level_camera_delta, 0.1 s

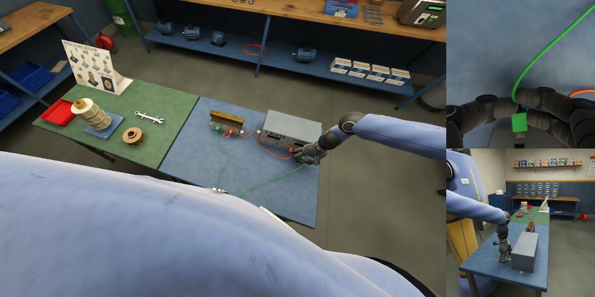R 461 826 336, -5 100 0, -93 -5 36, 2, tips 0 -15 158, 15 2 159, -15 17 161. Base. Camera 865, -1 89 45, 100 1 0

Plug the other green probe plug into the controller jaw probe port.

R500499500500501500498t500505498i500499499m500492497 B500500500
